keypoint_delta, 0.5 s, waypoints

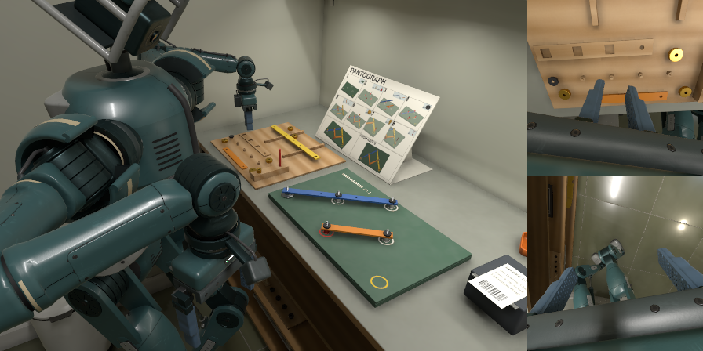R -73 446 377, -1 100 0, -58 0 -82, 110. L -71 562 1288, 0 100 -1, 20 -1 -98, 30. Base. Camera 676, -2 52 86, 100 3 0

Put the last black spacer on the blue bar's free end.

R501498501 L428535598519500503484500500 B500500500
